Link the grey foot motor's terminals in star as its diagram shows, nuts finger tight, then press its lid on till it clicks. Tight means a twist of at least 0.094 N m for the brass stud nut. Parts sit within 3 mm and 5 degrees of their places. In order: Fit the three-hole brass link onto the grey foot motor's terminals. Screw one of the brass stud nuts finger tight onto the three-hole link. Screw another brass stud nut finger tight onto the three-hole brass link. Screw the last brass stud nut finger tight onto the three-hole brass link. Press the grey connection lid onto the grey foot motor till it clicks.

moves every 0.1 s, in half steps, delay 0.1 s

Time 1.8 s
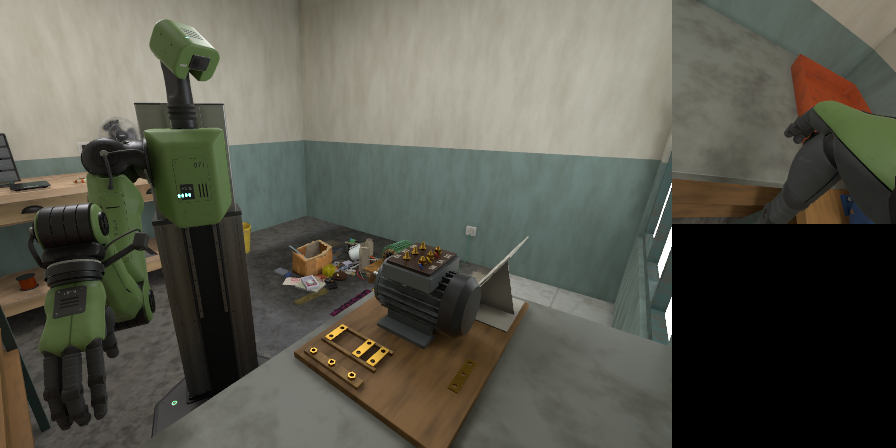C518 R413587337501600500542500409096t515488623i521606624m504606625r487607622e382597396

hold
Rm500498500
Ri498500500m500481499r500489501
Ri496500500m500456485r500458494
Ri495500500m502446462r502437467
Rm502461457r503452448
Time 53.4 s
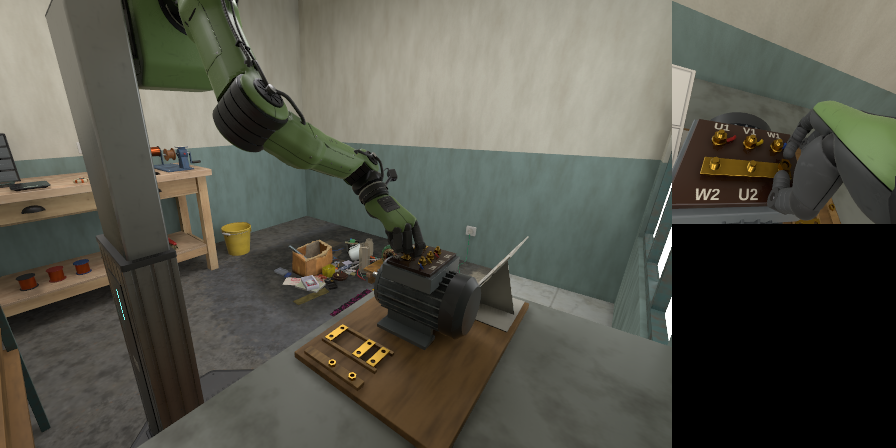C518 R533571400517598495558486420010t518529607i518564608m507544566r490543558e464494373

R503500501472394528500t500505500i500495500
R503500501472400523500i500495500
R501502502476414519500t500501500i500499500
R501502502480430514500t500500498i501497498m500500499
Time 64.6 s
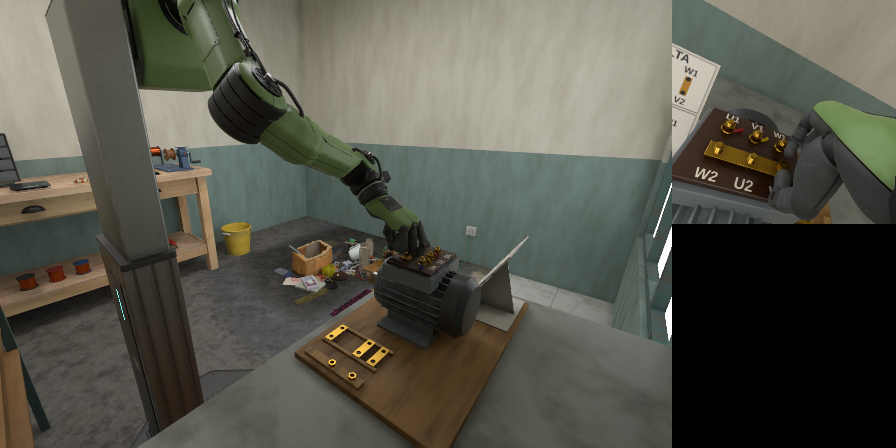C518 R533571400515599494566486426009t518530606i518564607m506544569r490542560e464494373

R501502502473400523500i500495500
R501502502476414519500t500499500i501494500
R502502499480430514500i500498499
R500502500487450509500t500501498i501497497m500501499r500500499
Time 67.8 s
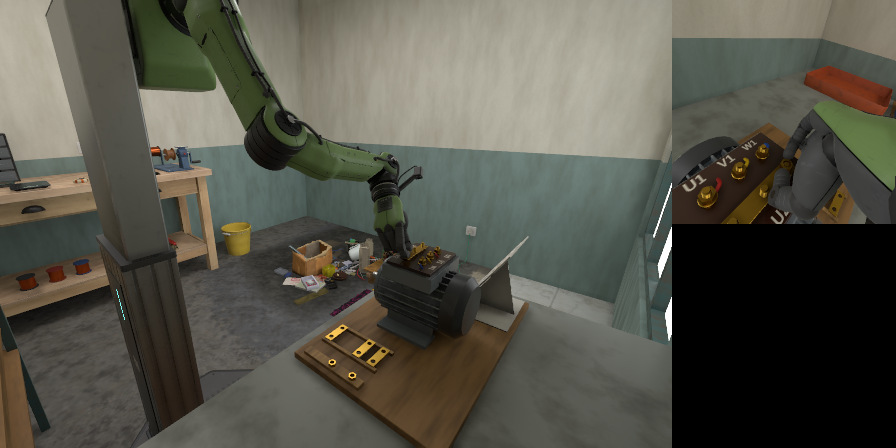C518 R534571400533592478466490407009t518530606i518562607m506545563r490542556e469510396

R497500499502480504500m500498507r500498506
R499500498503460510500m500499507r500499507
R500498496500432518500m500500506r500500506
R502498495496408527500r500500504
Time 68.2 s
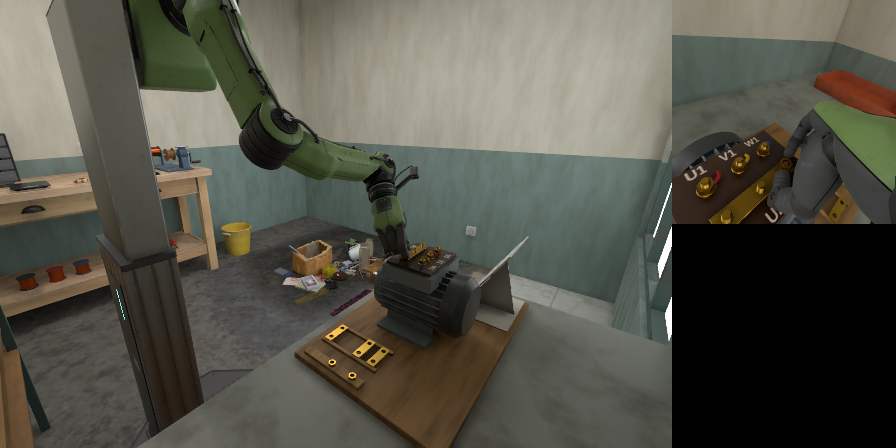C518 R534572401533593485485490402008t518530606i518564608m506543570r490540563e466507388

R500498496489394532500m500500503
R502498499481388534500
R503498501476388532500
R503498501473388531500t499504500i500496500
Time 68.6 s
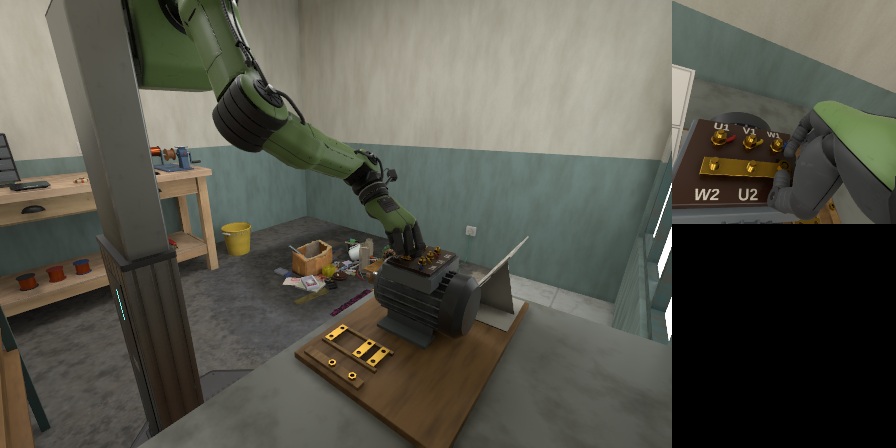C518 R534571400517598495558486420009t518530606i518564608m506543574r490540566e464494373

R501500502472394528500i500495500
R501502502472400523500t500504500i500495500
R501502502476416519500i500495500
R502502499480430514500t500498500i500499500
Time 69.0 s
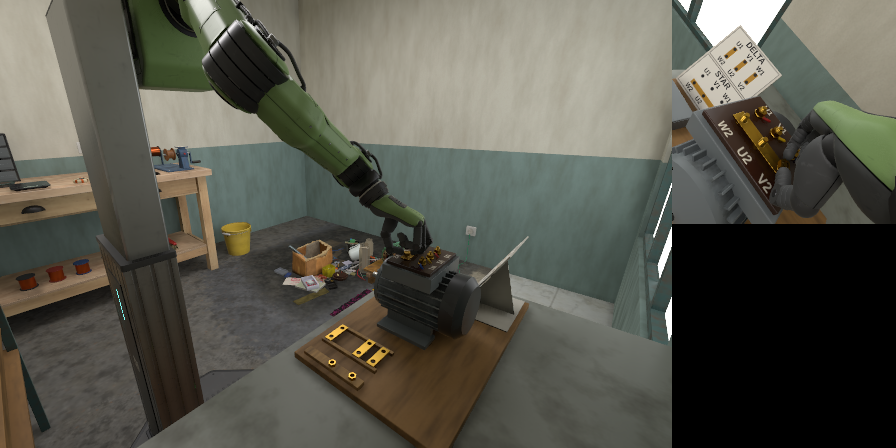C518 R534571400506598483598491483003t518533606i518560608m506543574r490540566e468481365

R500502500487448509500t500500499i501497498m500500499r500500499
R500502500492466506500t500503498i501495497m500500497r500500497
R500500500496484502500t500505498
R500500500500498500500t500505498i501494497m500500497r500500497
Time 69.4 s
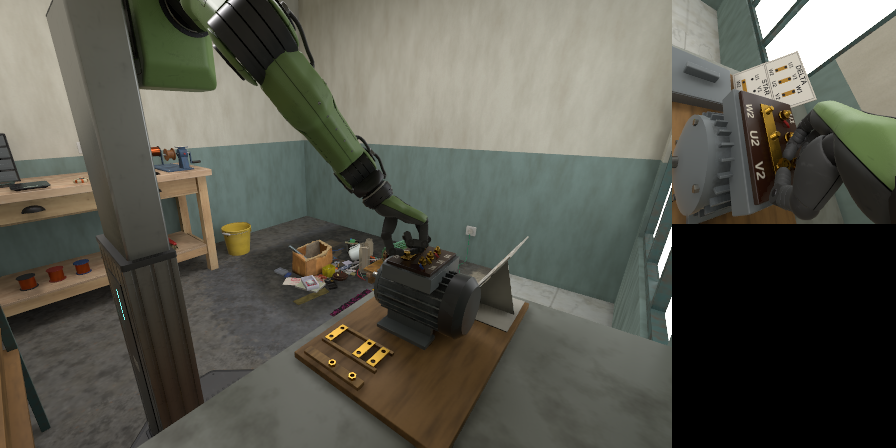C518 R534571399507597476599497516003t518533605i518559607m507543572r490540564e470476364

R498500501504512498500i501494497m500500497r500500497
R498500501505524497500m500500497
R500500500510538493500m500500497r500500497
R498500501515552490500m500500497
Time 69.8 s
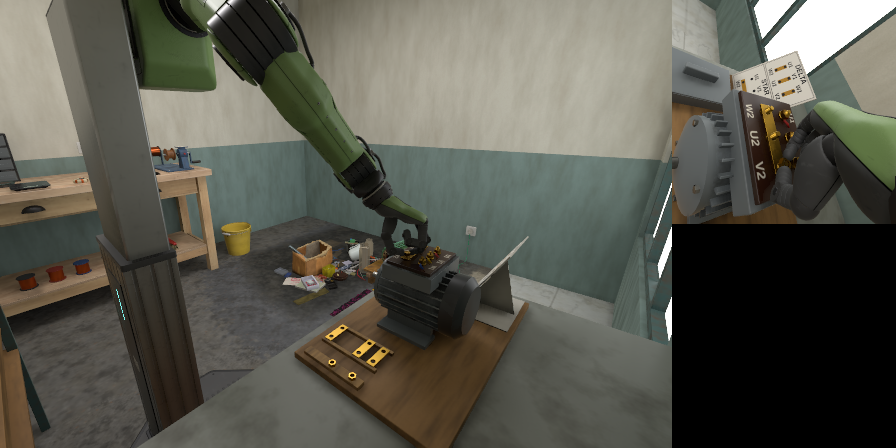C518 R534571399506597478600495506002t517534605i518559607m507543568r490540560e469479365

R498500501520566487500m500500497r500501497
R498500501521576485500
R498500501522582482500i501494498m500501498r500501498
R498500501523584479500
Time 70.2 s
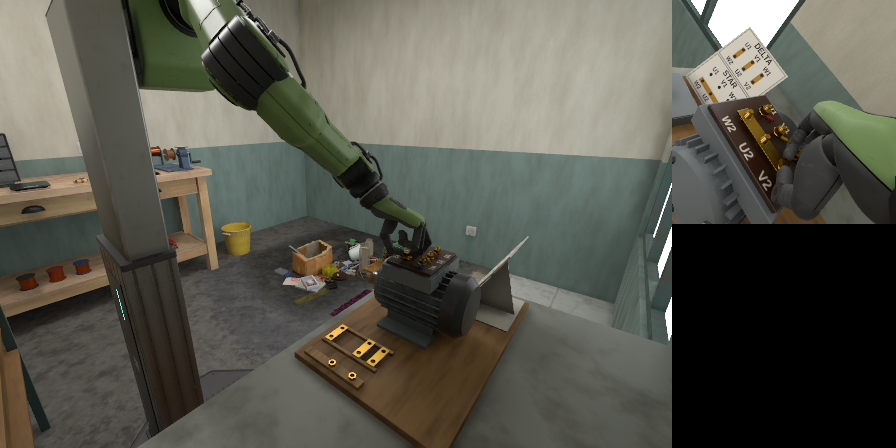C518 R533572400507599487593489466001t517535605i518558607m507543565r490541557e466486367

R498498501522586477500
R498498501520586477500m500501498r500502499
R498498501517586476500
R499498503514584475500
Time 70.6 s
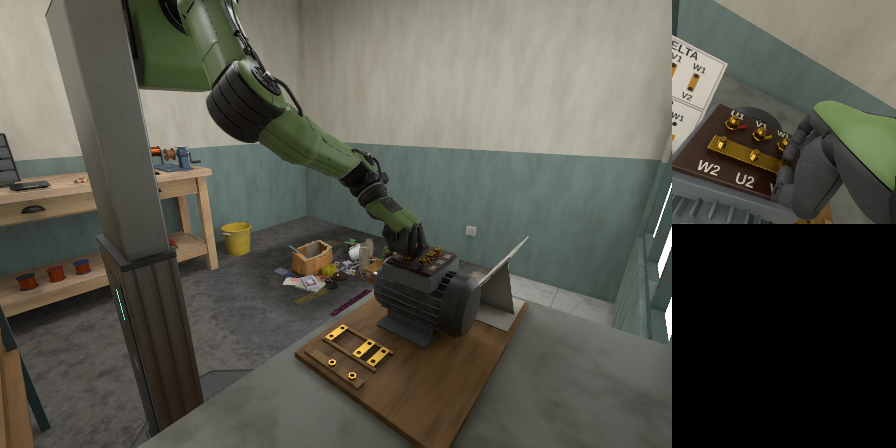C518 R533572400517598496555487418001t517535605i518558607m507544564r490542556e463497375

R499498503510582475500
R499498503506576477500
R499496503502566481500
R499496503499552485500
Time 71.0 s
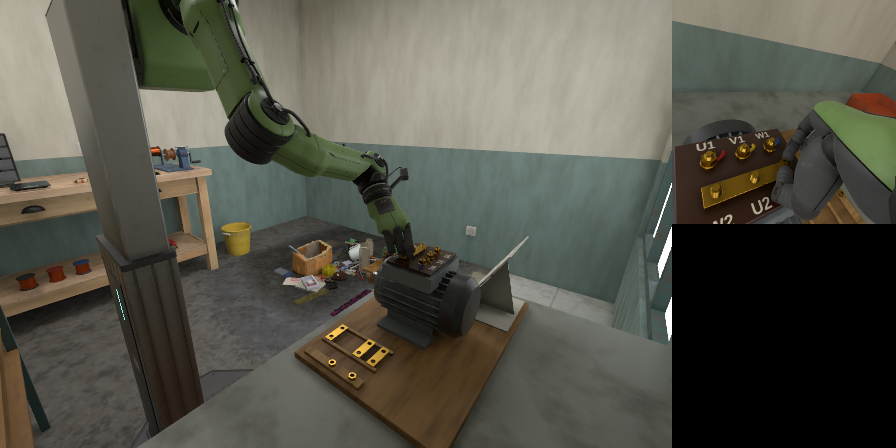C518 R534572400532594488493490401002t517535605i518558608m507545562r490544555e466508390

R501496502497538490500
R501498502497524495500t501503499i501495498
R501498502498514496500t500501500i500498499
R500498500499504498500t500499500i500501500
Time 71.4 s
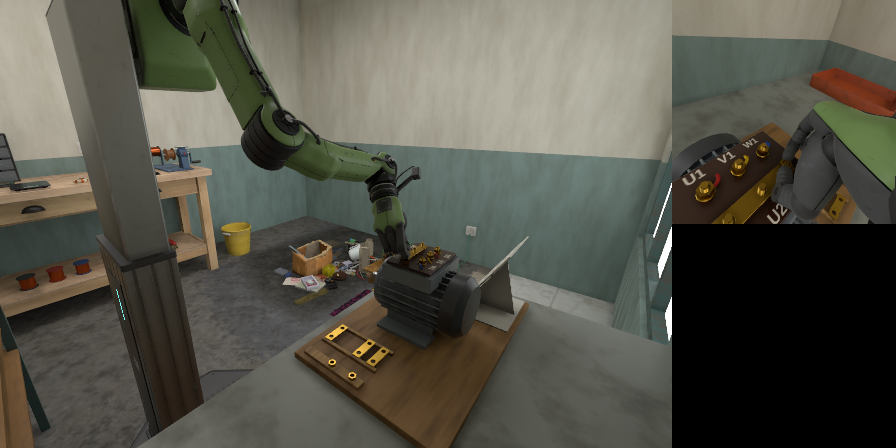C518 R534572400533592480469490405002t517535605i518558608m507545562r490544555e468509395

R500498500502484504500t500498500i500502499
R499498498501460511500t500496500i500503500
R500498496500432518500t500496500i500503499
R500498496495408525500t500498500
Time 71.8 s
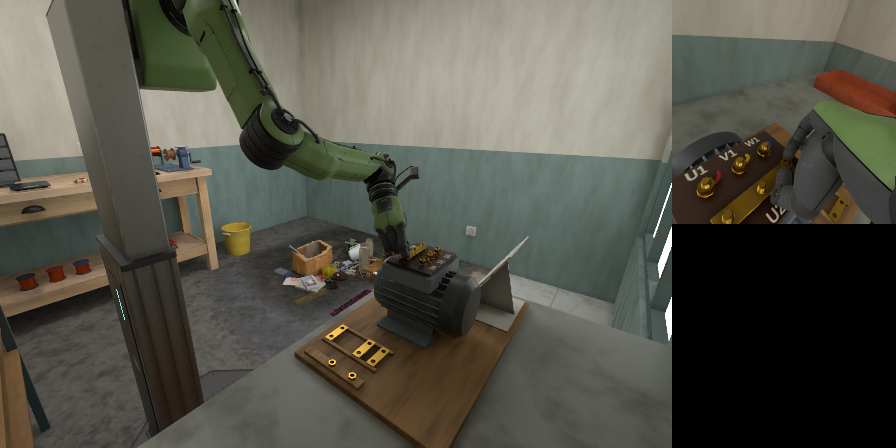C518 R534571401532593485485490402007t517531606i518562608m507545562r490544555e466507388

R500498496489394532500i500502500m500499505r500498504
R501498497481390534500t501500501m500498507r500497506
R502498499476388532500m500499508r500498507
R503498501473388531500t501503500i500496500m500500508r500499507
